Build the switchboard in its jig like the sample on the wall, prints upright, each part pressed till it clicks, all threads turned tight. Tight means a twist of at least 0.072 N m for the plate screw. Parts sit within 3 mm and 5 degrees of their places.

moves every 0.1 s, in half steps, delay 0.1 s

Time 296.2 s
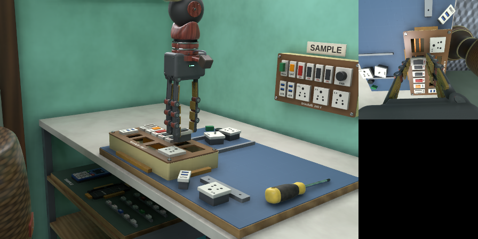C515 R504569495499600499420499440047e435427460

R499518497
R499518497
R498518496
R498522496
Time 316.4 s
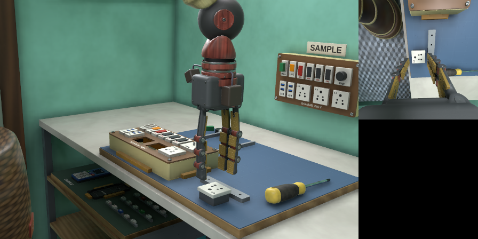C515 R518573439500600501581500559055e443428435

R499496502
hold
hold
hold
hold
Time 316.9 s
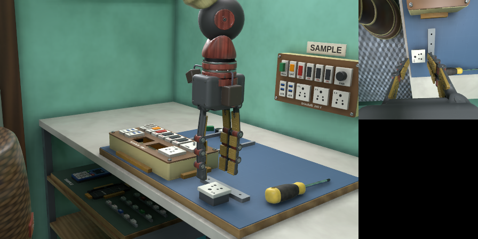C515 R518573439500600500581500558055e444429436

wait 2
R498508503
R497518505
R498526503
R500522500
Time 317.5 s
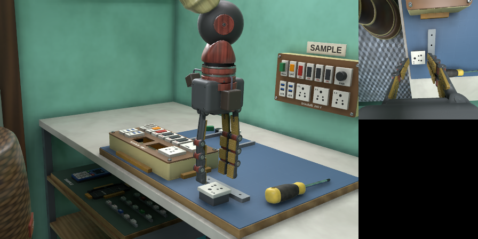C515 R518575439500600500581500559055e445430436

R498522499
R497520498
R496514500
R498506499
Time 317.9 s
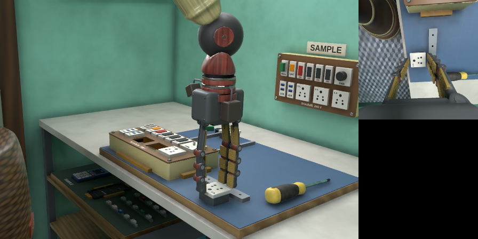C515 R518580439500600500581500559055e448432436

hold
R498498499
R497498501500500500483
hold
R498496499
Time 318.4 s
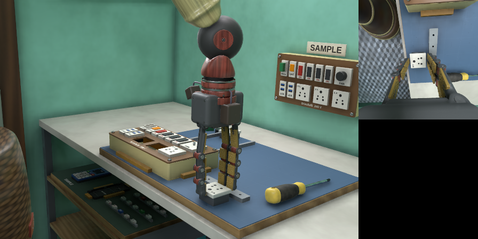C515 R518581440500600500581500559055e448433436

hold
hold
hold
hold
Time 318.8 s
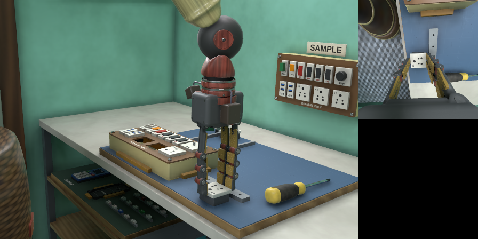C515 R518581439500600500581500559047e448433436

hold
hold
hold
hold
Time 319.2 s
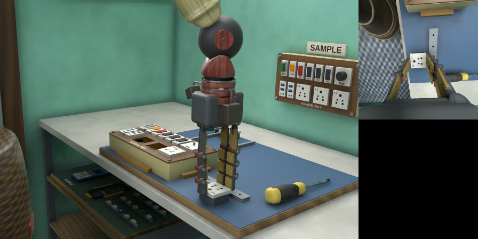C515 R518581439500600500581500559047e448433436

hold
R497474501
R496448502500498500500
R491422511500484500500
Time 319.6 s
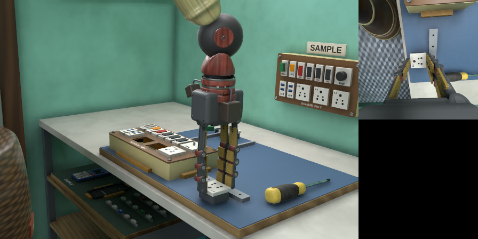C515 R518579440500600500581500559047e448432436

R482420522500466500500
R473442540500442500500
R464474558499420502500
R456496569499402502500
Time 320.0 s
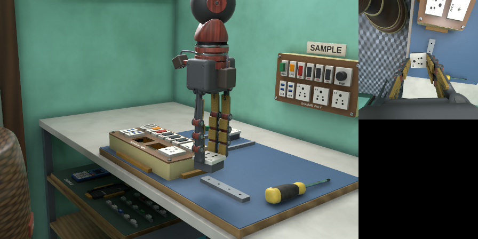C515 R514565445500600500561500580047e438424437

R453498574500394500500
R450496575502392501500
R448496576502390501500
R450498575502390501500
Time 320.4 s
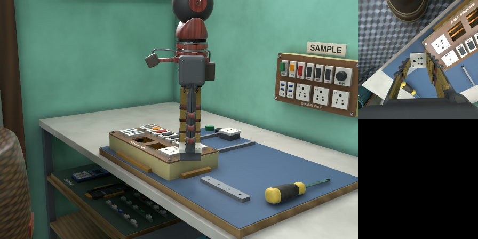C515 R505566461500600499491501600047e432422443

R450498575502390501500
R450498575502390501500
R450496575501390498500
R451496573501390498500
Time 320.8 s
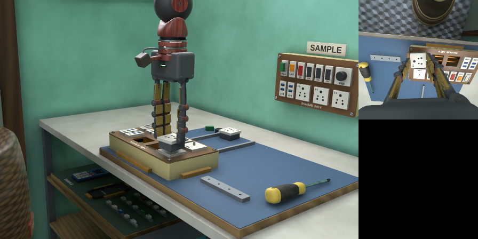C515 R495566476500600499424500565047e427421449

R450496572502390501500
R451498573502390501500
R451496573502394501500
R456496567500404500500
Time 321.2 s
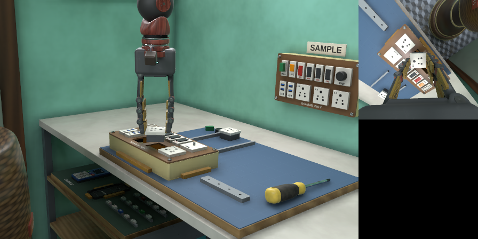C515 R484566493500600500401500485047e422420456

R462496557500416500500
R474496538502440501500
R483496523502462501500
R493496507502482501500
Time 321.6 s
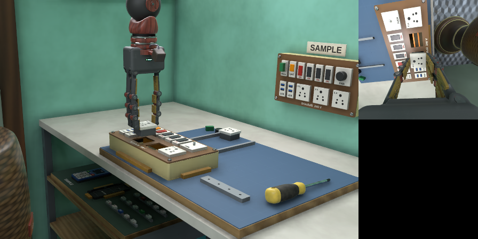C515 R479566503500600500418500443047e420420459

hold
hold
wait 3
R498496496
hold
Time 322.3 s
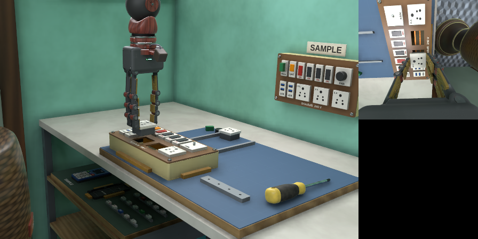C515 R479566503500600500420500441047e420420459

hold
hold
R499504497
R499510494500498500500
R499516494
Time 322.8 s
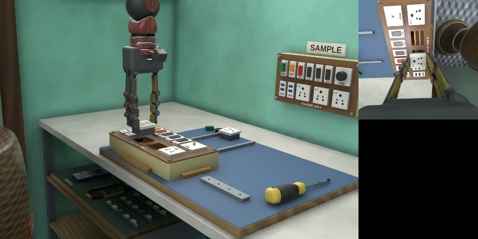C515 R478566503500600500420500441047e421421460

R499514497
R499514497
R499514497
R498518496
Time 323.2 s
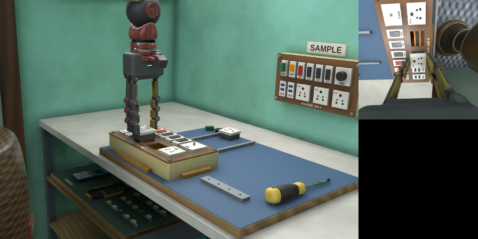C515 R479570502500600500420500440047e422422461

R498518499
R498516499
R499514497
R498512496
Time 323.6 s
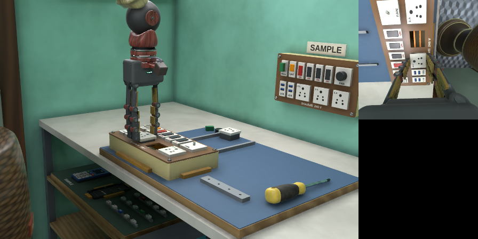C515 R479574503500600500420500440047e424424463

R498514496
R498518496
R498522496
R498524496
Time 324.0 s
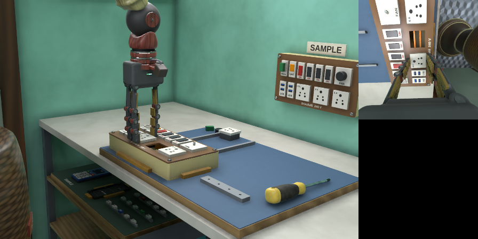C515 R479574502500600500420500440047e425424463

hold
hold
R499508497
R498498496500500500510
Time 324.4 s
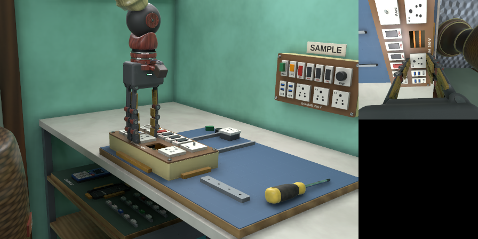C515 R479575502500600500420499440047e425425463

R498494496500500500505
hold
hold
R498492496
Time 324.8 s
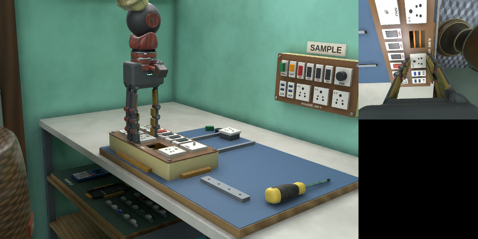C515 R479575502500600500420499440049e425424463

R497480498
R500468500500502500500
R514472509500510500503
R532486520500524500500
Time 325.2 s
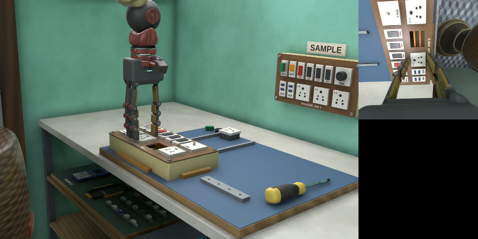C515 R479572502499600500420499440052e423423462

R565496543500546500500
R593500566501564498500
R612500577501578498500
R619500582501584498500
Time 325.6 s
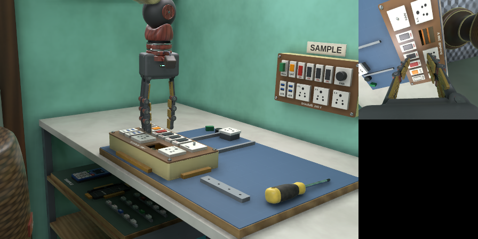C515 R491570511500600499406499466054e430427467

R620500583503586499500
R619502584503586499500
R620502583503588499500
R619500582502586497500
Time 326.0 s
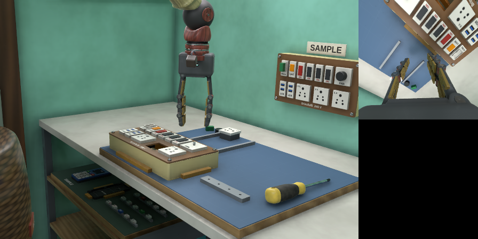C515 R518572530499600499405499532055e450444481

R603500569502574497500
R581498556502558497500
R548496533502536497500
R522494514502518497500
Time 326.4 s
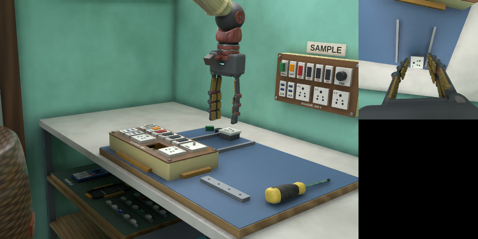C515 R538573544499600499431500572055e460459488

R503496502
hold
hold
hold
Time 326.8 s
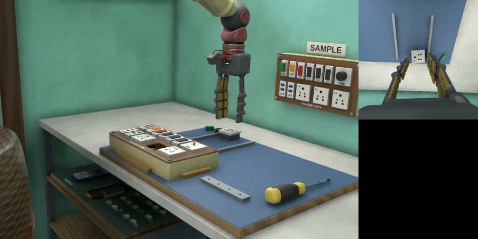C515 R539572545500600500434500575055e460459488

R499508497
R499518497499500502500
R499526497
R498526499
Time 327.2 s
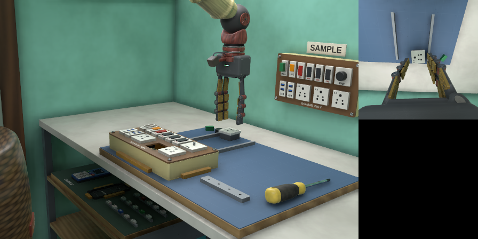C515 R540575545500600499434500575055e462462489

R497524498
R497518498
R498512496
R499506497
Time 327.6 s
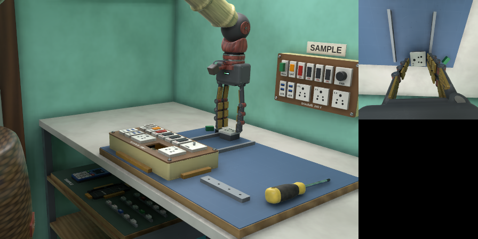C515 R540580545499600499434500575055e462464490

hold
hold
R497496498500500500483
hold
hold
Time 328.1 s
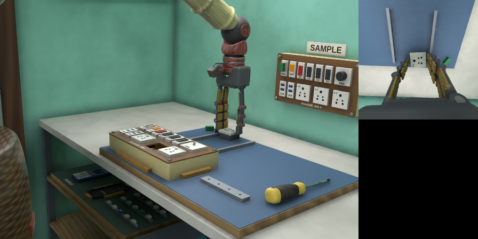C515 R540581545499600499434500575055e463464490

hold
hold
hold
hold
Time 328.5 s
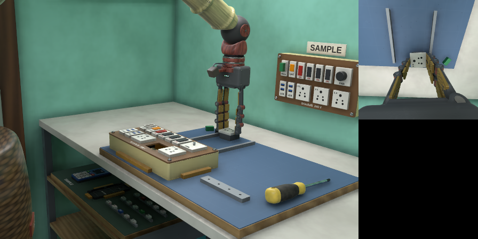C515 R540581545499600499434500575047e463464490

hold
hold
hold
hold
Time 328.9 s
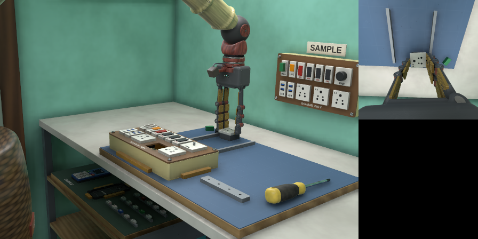C515 R540581545499600499434500575047e463464490

hold
R498474496
R495448492500496500500
R482418479501486498500
R463412460500472500500
R441434437500454500500
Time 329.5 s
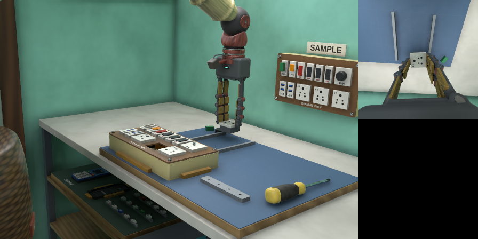C515 R538571543500600500429500571047e457453486

R422468418499438502500
R410494403499428502500
R406498401499424502500
R406500398499424502500
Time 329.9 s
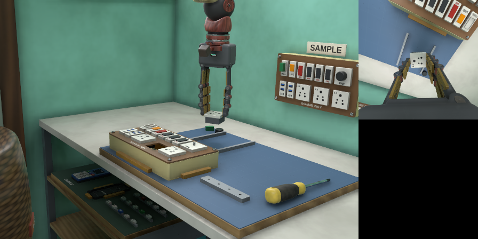C515 R524565529500600500408500540047e449441477

R406500398497424501500
R406498398498422499500
R405500400498422499500
R410500406499428502500
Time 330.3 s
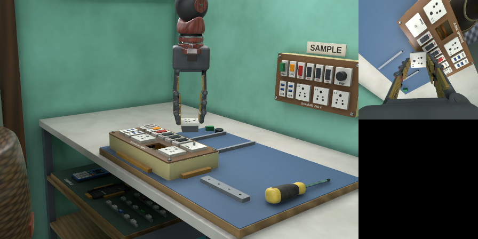C515 R503566507501600501402501480047e432426462

R421500415499436502500
R444498439497452501500
R464498459497470501500
R483498482497486501500
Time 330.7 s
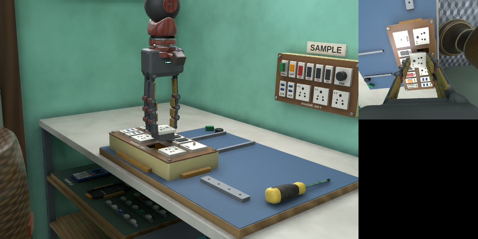C515 R490566493501600501416501446047e425421456

R494498494
hold
hold
R498494496
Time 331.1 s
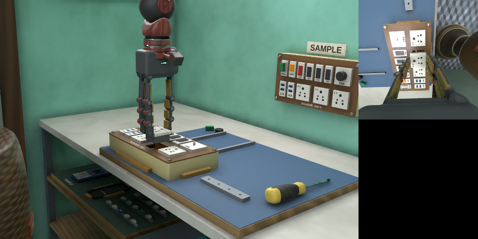C515 R488566491500600500420500441047e424421455

hold
hold
R499496497
hold
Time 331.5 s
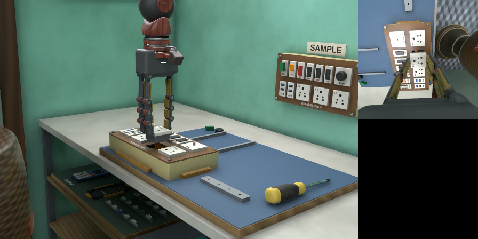C515 R488566490500600500419500441047e423421455

hold
R498508496
R498520496499498502500
R497526498
R498520499
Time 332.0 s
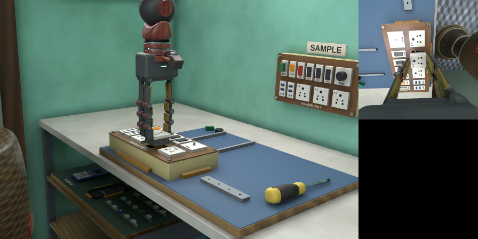C515 R488570490499600499420499440047e426422456

R498518499501500498500
R498516496
R498516496
R499514497
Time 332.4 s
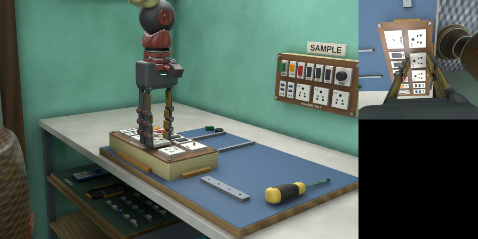C515 R488573490500600500420500440047e427424457

R499514497
R499512497
R499518497
R499522497
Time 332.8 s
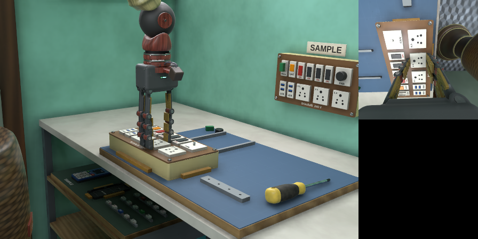C515 R488574490500600500420500440047e429425458

hold
hold
R498526496
R498530496
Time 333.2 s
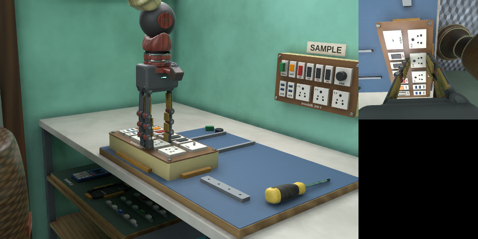C515 R488575490500600500420500440047e429425458

R499532497
R499532497
R499534497
hold
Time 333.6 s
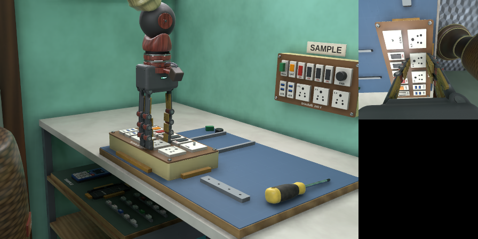C515 R488575490500600500420500440047e430425458

hold
R499514497
R499498497500500500510
R498494496500500500505
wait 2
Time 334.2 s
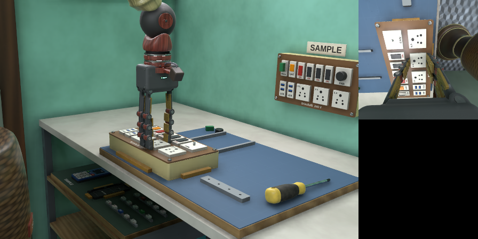C515 R488575490500600499420499440047e429425458

R497492498
R498472499
R501454503500504500464
R511448524501520498500
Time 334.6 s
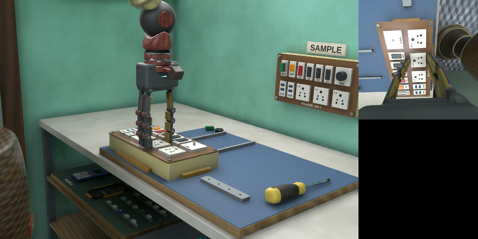C515 R488573490500600499420499440051e427424457

R524460548500540500500
R544480584502566501500
R557498609502588501500
R564510628502602501500
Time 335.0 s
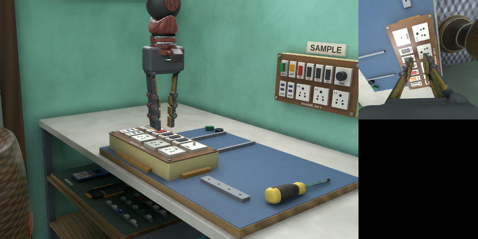C515 R492565500500600500407500463024e428423460

R565514630502606501500
R565518630503606499500
R564522628504608498500
R565522630504608498500
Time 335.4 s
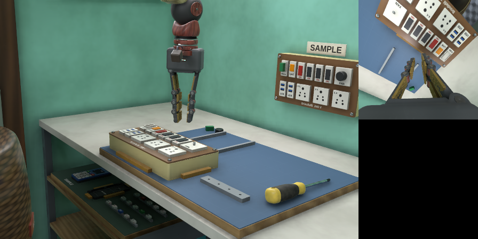C515 R506568526499600499406500534020e440435476

R565522630503606499500
R563518625503602499500
R557516612503592499500
R542508583504570498500
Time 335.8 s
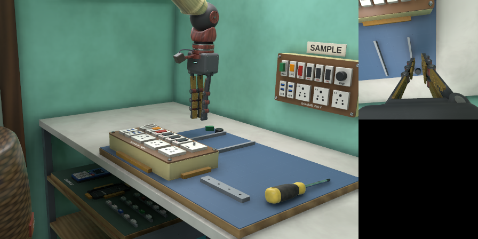C515 R519574552499600499453501588020e450452492

R526502552504546498500
R512496522504522498500
hold
hold
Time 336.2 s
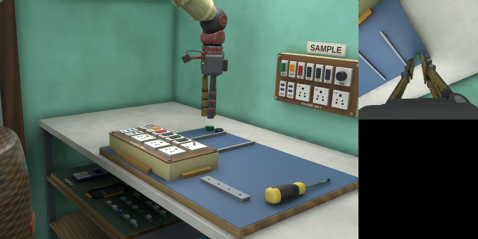C515 R526575565500600500487500599020e454463499

hold
R498498499500500500500
R498498499
hold
